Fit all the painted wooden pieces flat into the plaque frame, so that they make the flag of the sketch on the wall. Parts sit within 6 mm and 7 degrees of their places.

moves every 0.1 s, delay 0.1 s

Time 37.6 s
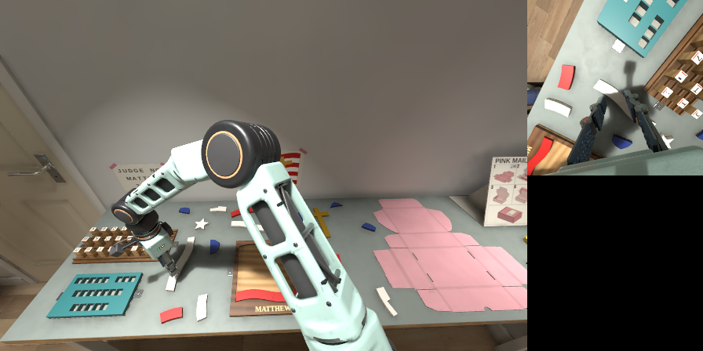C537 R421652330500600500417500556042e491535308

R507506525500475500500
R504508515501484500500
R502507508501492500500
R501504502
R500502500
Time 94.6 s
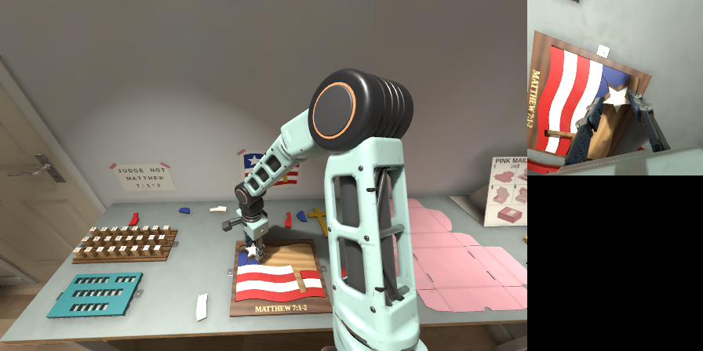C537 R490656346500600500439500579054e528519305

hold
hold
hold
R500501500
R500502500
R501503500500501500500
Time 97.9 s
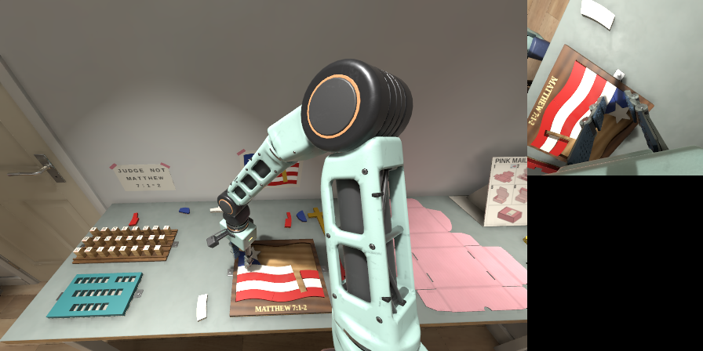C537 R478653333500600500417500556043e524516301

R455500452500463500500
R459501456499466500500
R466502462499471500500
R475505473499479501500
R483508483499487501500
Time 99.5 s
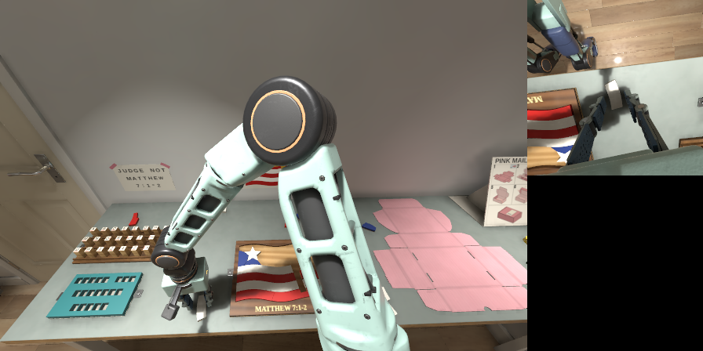C537 R452659304500600500402500482043e507521302

R501507500
R500503500
R500501500
hold
hold
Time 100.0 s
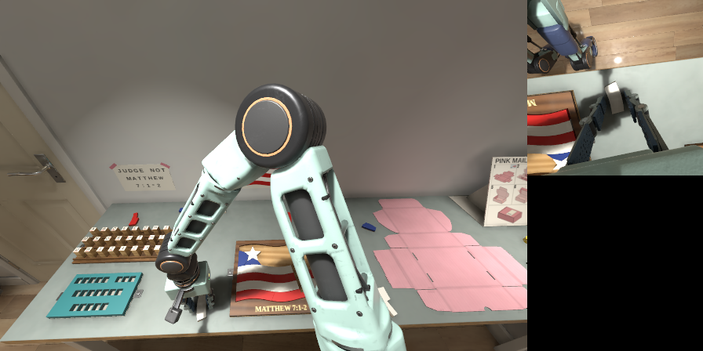C537 R452663304500600500402500482043e505523303

R500500500500500500474
hold
hold
hold
hold
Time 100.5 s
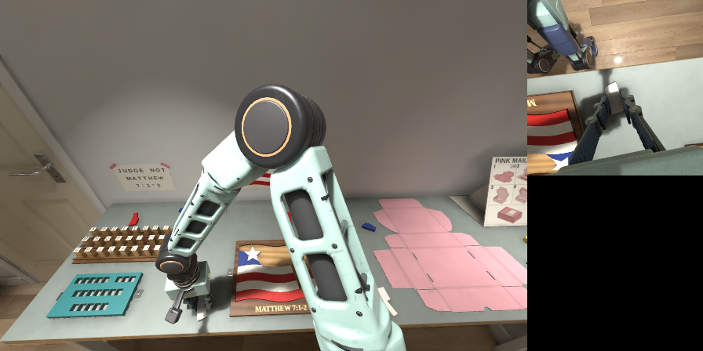C537 R452663304500600500402500482027e505523303

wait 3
R500496500
R501490501500501500500
R509480504500505500500
R519472507500511500500
R537472514499521500500
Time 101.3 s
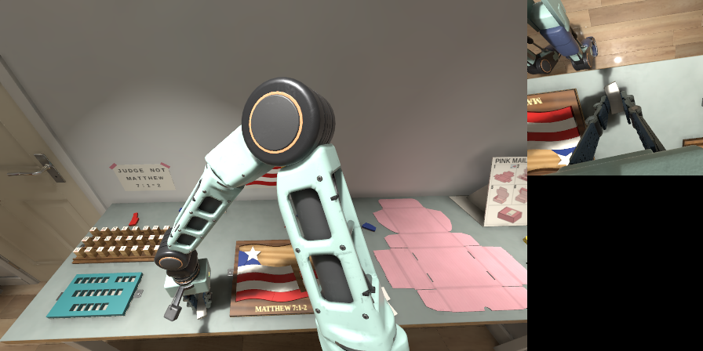C537 R454658304500600501401500485027e509520301

R552480520499530499500e534477472
R562490523499536499500e530481472
R565496523500538499500e526486478
R567499524500539499500e524490482
R567500525500539499500
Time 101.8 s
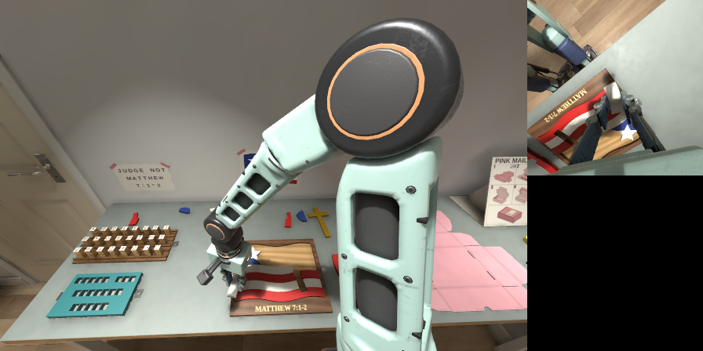C537 R482649315499600500409499541027e527509287

R568501525500540499500
R566500524500539499500
R563500522500537498500
R559501521500534498500
R550505518500528499500
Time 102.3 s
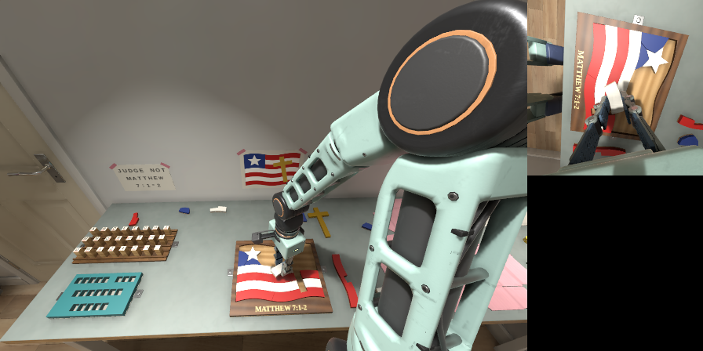C537 R517649328499600500460500592027e538507283

R541510515500523499500
R527514510500516499500
R517517507501510499500
R508513504501505499500
R503507501
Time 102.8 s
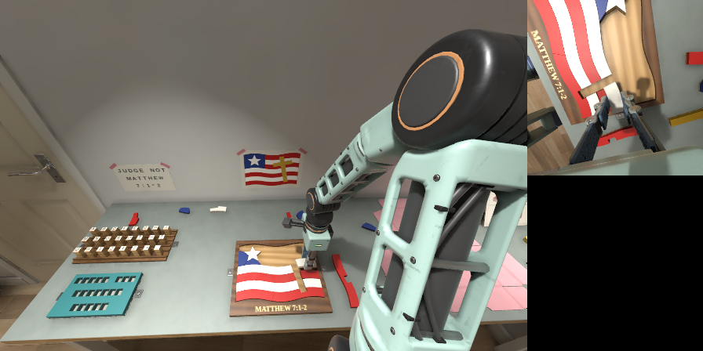C537 R537655335499600500498500600027e544510290

hold
hold
hold
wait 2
R499501501
R499503501
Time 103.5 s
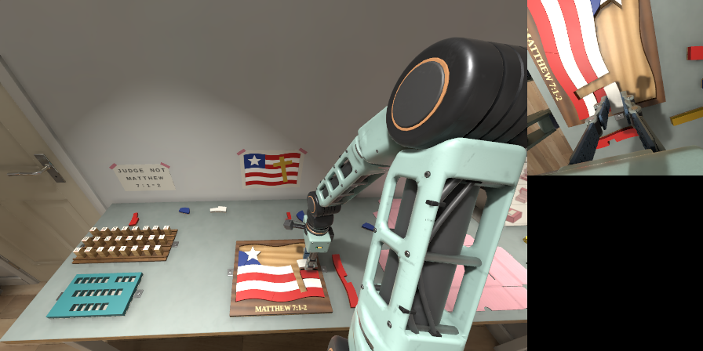C537 R537656335500600500499500600027e545511291

R500504501
R500505501
R500506500
R501505499
R502502497
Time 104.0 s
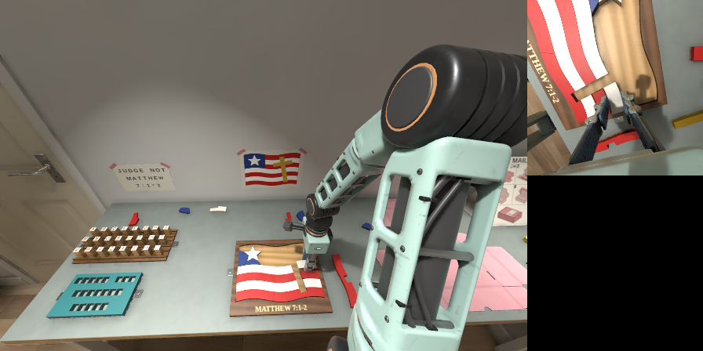C537 R537659336500600500499500600027e545513294

R503500495
hold
R500501499
hold
hold
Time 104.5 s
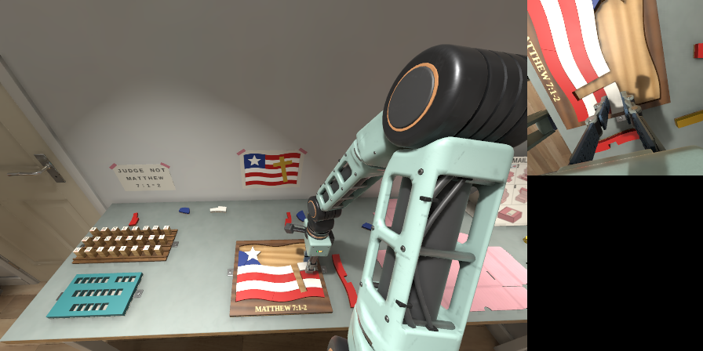C537 R538660334500600500499500600027e545512294

hold
R500500500500500500510
hold
hold
hold
hold
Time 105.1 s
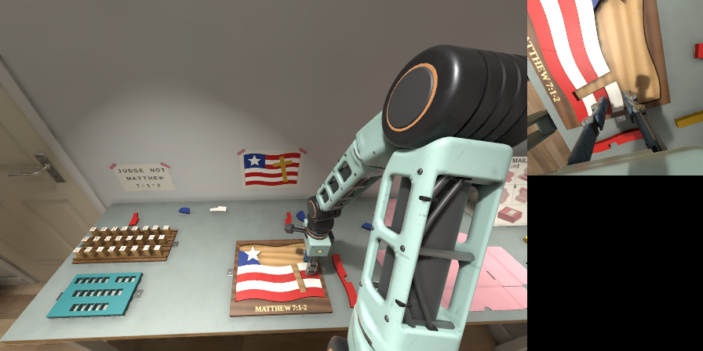C537 R538660334500600500499500600037e545513294

R500500500500500500492
hold
hold
hold
R503496502500501500515
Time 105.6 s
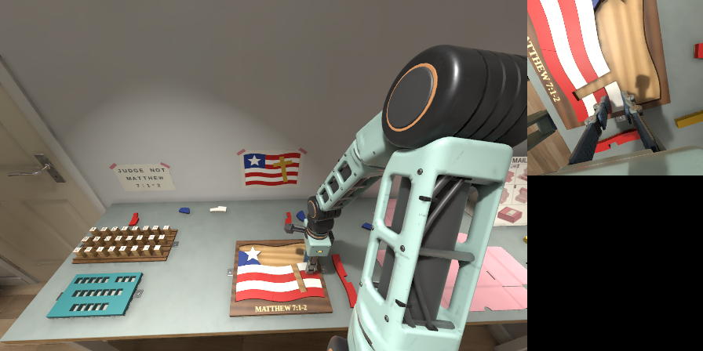C537 R538660334500600500499500600029e545513294

R508492505500502500500
R522485513500504500500
R536481522500507500500
R548484529500510500500
R554492533500511500500
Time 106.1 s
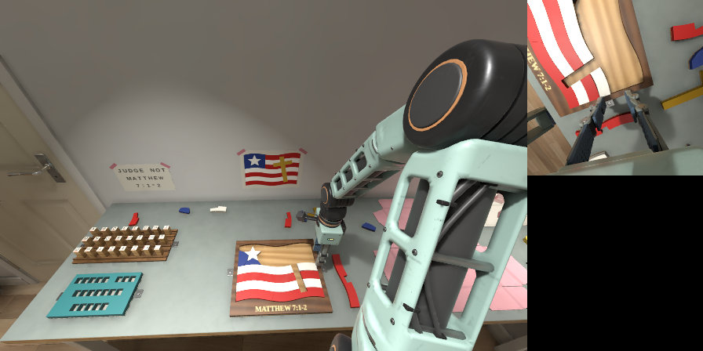C537 R549653342500600500507500600044e549512291

R556498534500512499500
R556500534500512499500
R557500535500512499500
R558501535500512499500
R557501534501512499500
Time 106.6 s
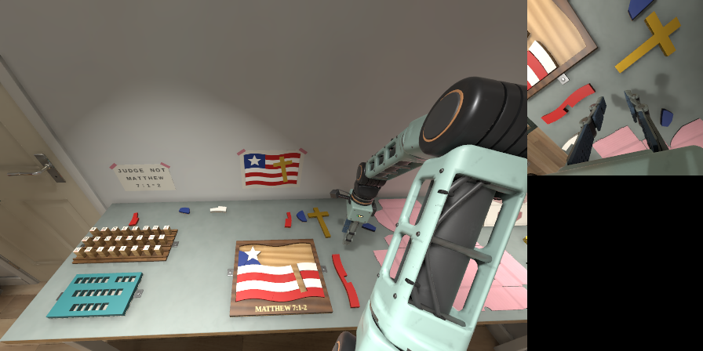C537 R580651361500600499529501596044e562520299

R555501534501511499500
R552502532501511499500
R547505529501510499500
R535508521501507499500
R524512514501505499500
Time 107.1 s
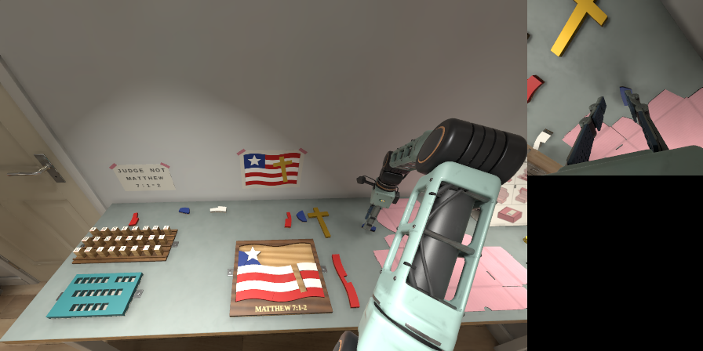C537 R608653378500600499548501588044e575536310

R511510508
R504505504
hold
R500500500
R500500500500500500500
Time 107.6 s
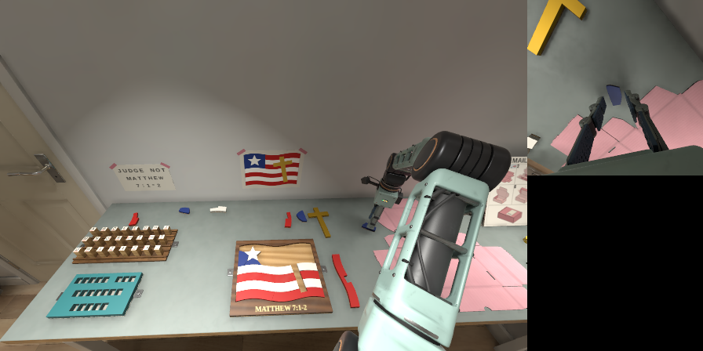C537 R612656381500600500550500586044e578543313

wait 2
R498506501
R497511502
R497513502
R499510501
R500507500
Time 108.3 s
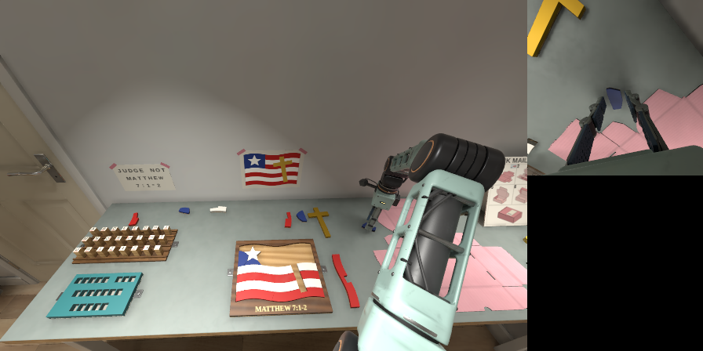C537 R611660381500600500550500586044e578544314

R500503500
hold
R500500500500500500474
hold
hold
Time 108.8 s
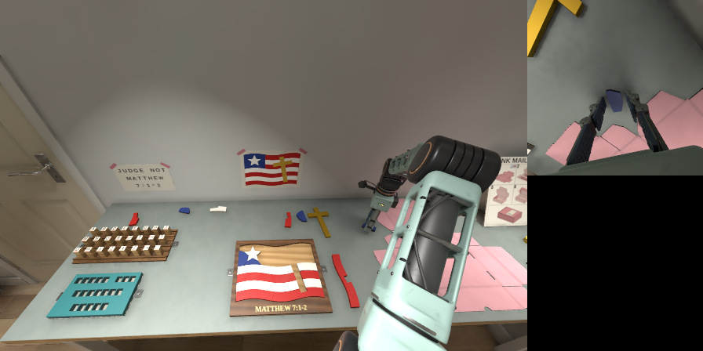C537 R611662381500600500550500586043e578545315

hold
hold
hold
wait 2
R500496500
R498490500500501500500
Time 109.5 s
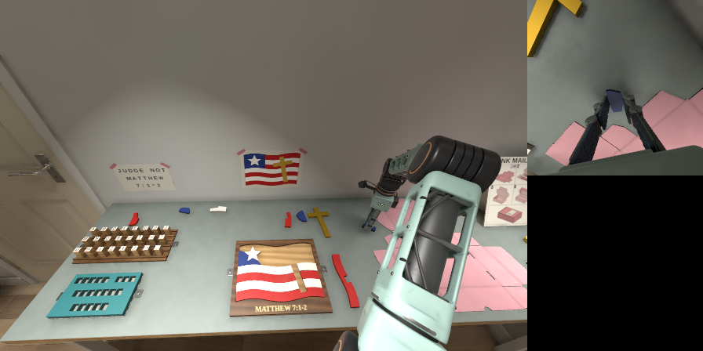C537 R611662381500600500550500586028e578545315

R489480498500506500500
R478472495500512500500
R461470492500521500500
R446475489499530500500
R438486487499534500500
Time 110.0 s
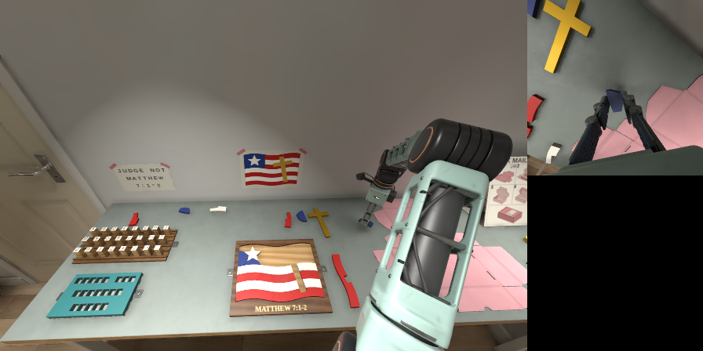C537 R601650379500600501566499575028e570535311

R436495487500536500500
R435500487500537501500
R435500487500537501500
R436500487499536501500
R436500486499536501500
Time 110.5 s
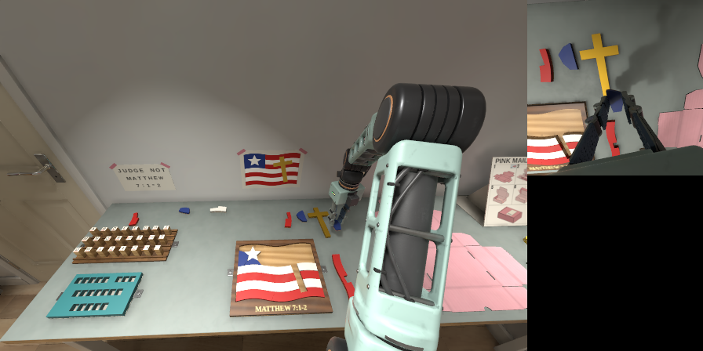C537 R566647372501600501598499517028e548521307

R435500486500537500500
R435499487500537500500
R437499487500536500500
R436500487500537500500
R436500487500537501500
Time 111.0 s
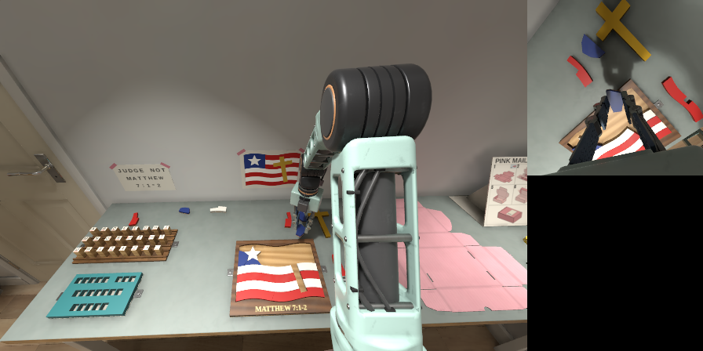C537 R531647364501600500587500451028e526516301

R437500487500536501500
R439501488500534500500
R443502489501532500500
R451508490501528501500
R462514492500522501500
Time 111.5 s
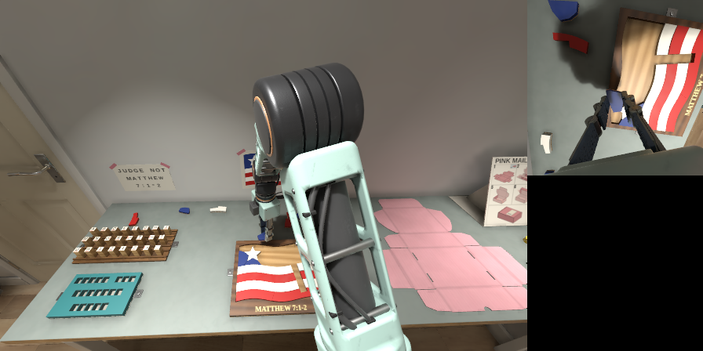C537 R497647357501600500539500408028e508517295

R473519495500516501500
R483519497500510501500
R492513498500505500500
R497507499500502500500
hold
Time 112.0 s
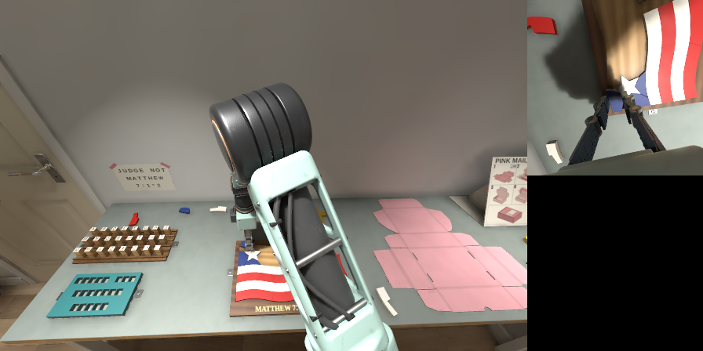C537 R484656354500600500513499401028e498522296

hold
hold
R500500500
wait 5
R499501499500500502500
R497501497500500504500
R497502497500500506500
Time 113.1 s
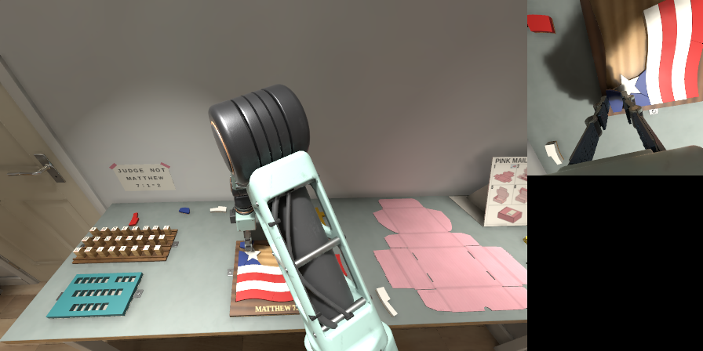C537 R483657354499600500512500401028e498522297

R498503498500500506500
R501504500500500505500
hold
R502501500
R501500500500500499500
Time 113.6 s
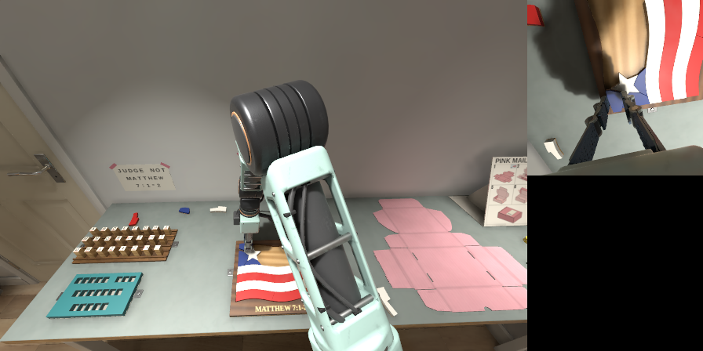C537 R483658353490600500512501401028e503521299

R501500500500500498500
R499502500500500494500
R498503501500500491500
R498503501
R498502502501500498500
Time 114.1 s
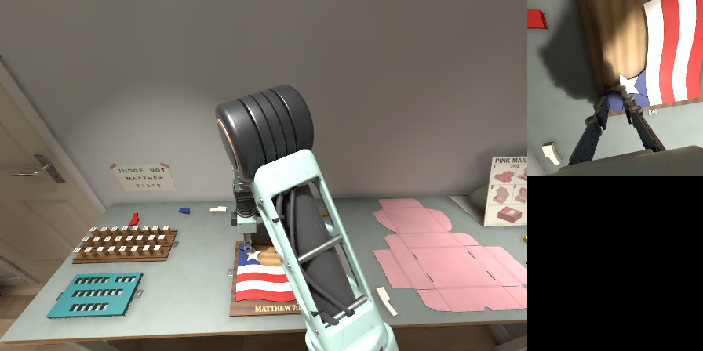C537 R483659353498600499512500401028e498523298

R500501501
R500501500
hold
hold
hold
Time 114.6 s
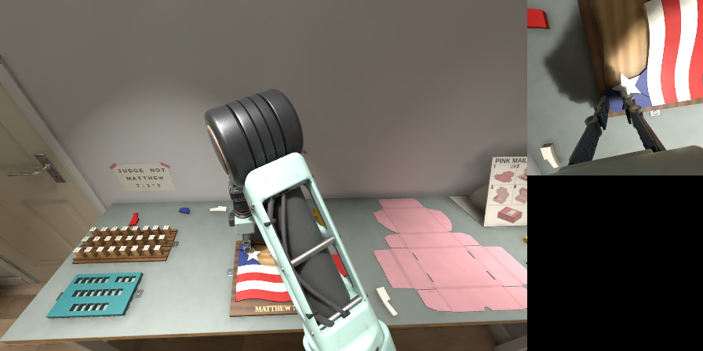C537 R482660353500600500512500401028e496523298

hold
R500500500500500500510
hold
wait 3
R500500500500500500493
hold
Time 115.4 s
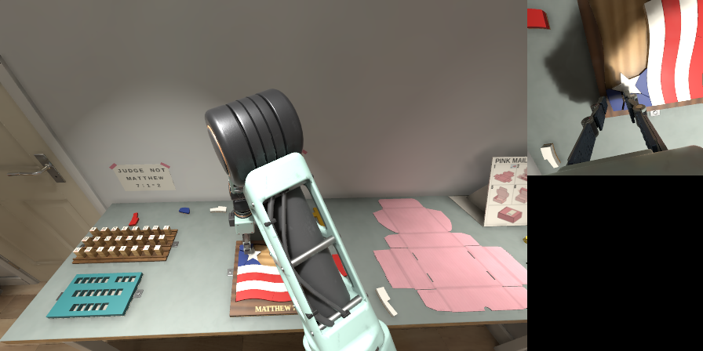C537 R482660353500600500512500401038e496523298

hold
hold
R500500500500500500481
hold
R501500500
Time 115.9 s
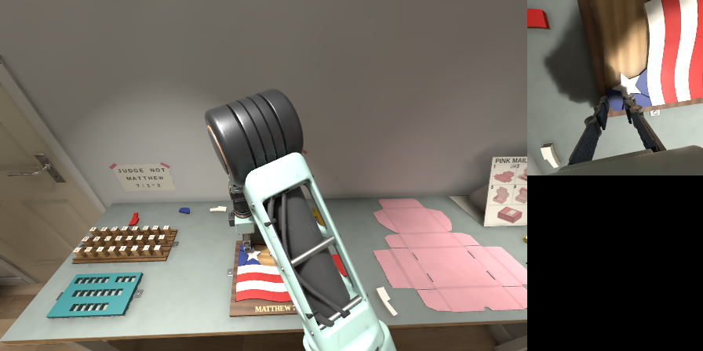C537 R482660353500600500512500401026e496523298

R501501499
R500503499
R499503500
R498502500
R497502500
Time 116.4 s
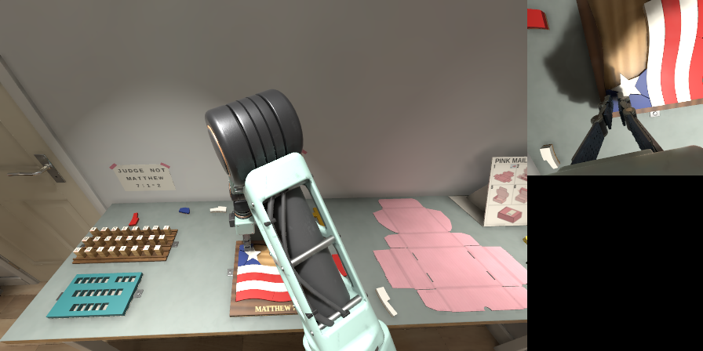C537 R483660353500600500512500401012e496524298

R496502500500501500500
hold
R498501500
R499500500
R499498500
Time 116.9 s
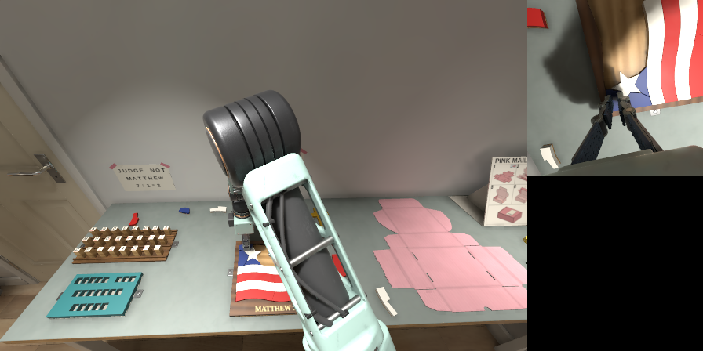C537 R482660353500600500512500401012e496524298

hold
hold
hold
R500493500
R500486500
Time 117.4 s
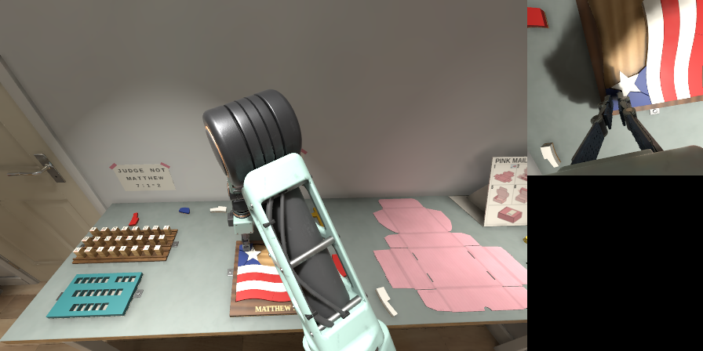C537 R482659353500600500512500401012e496524297

R500483500
R500485500
R500491500
hold
hold
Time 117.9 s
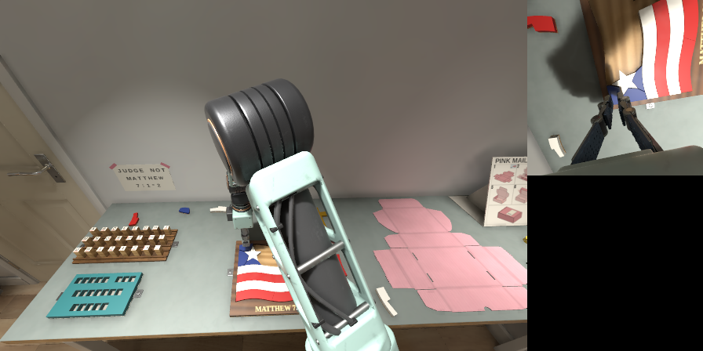C537 R482652353500600500512500401012e498520294

hold
B500502500
B500506500
B501511500
B501515500
B502519500
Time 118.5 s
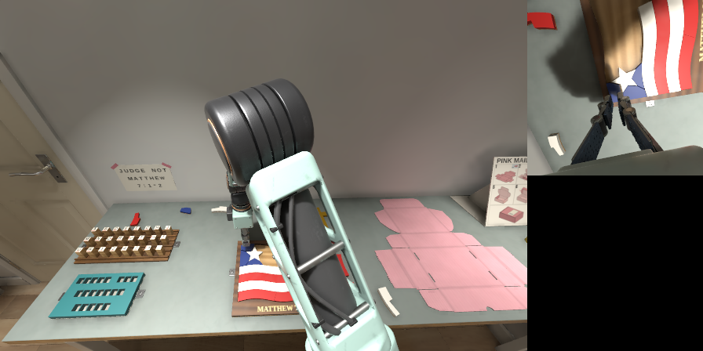C537 R482652353500600500512500401012e498520294

B502523500
B502526500
B502529500
B502532500
B503534500
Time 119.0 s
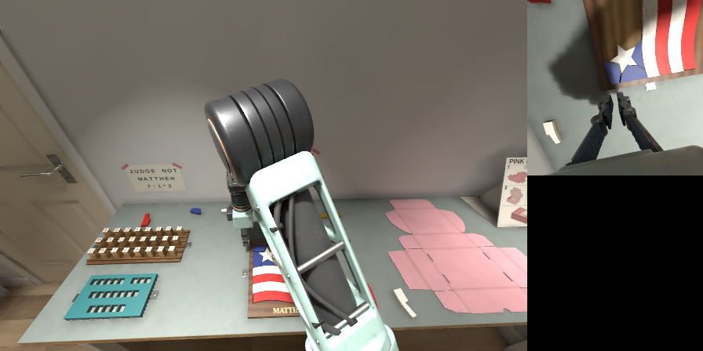C537 R482652353500600500512500401012e498520294

B503535500
B503537500
B503538500
B503537500
B502537499
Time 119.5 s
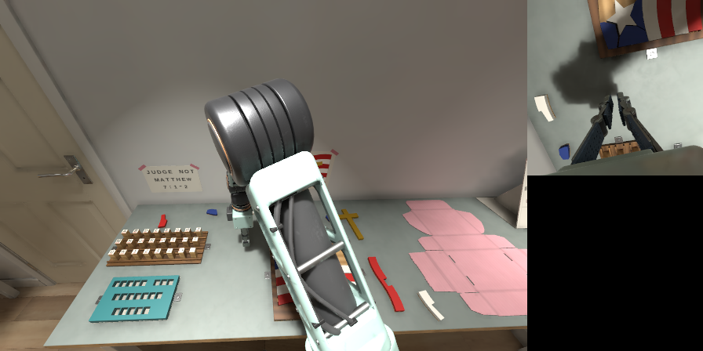C537 R482652353500600500512500401012e498520294

B502537499
B503535500
B503533500
B502530500
B502528500
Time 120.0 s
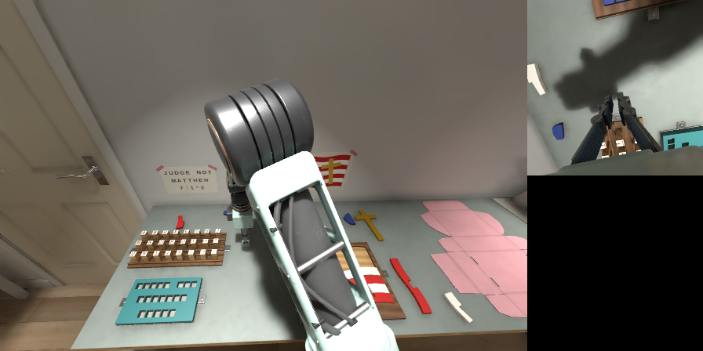C537 R482652353500600500512500401012e498520294

B502525500
B502522500
B501518500
B501514500
B501509500
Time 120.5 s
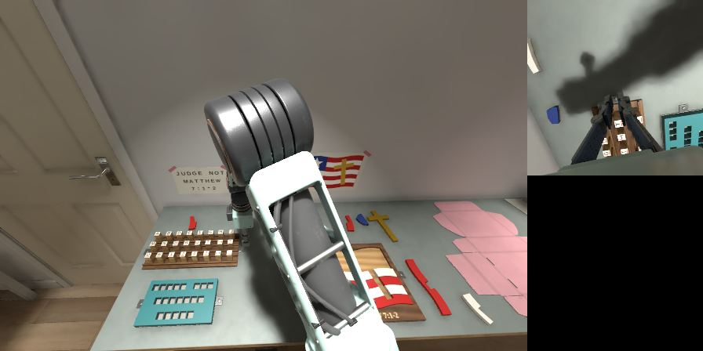C537 R482652353500600500512500401012e498520294

hold
hold
hold
R499496505500501500540
R498491512500502500500
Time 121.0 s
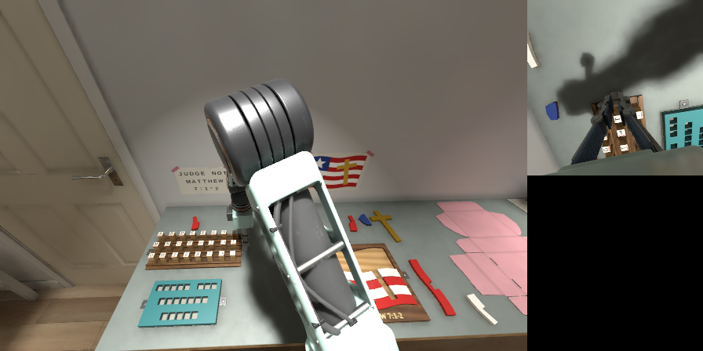C537 R482652353500600500512500401012e498520294

R497483527500505500500
R496479541500509500500
R494484552500511500500
R493495557500511500500
R493511555500511500500
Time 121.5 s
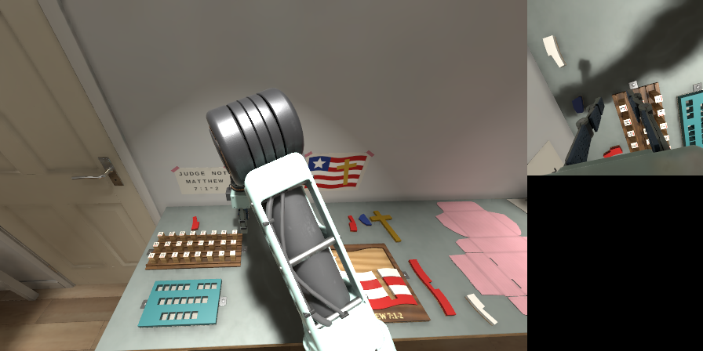C537 R479644370500600500500500400052e496525300

R494522551501510501500
R495526539501508501500
R496523527501506501500
R497515515
R499508506502501500500
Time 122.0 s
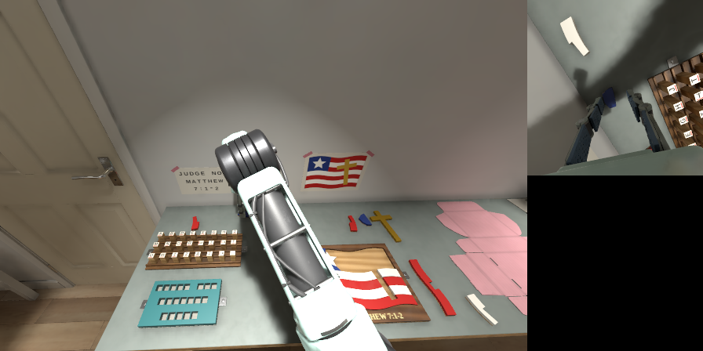C537 R476653394500600499483499401052e492546317

hold
hold
hold
hold
hold
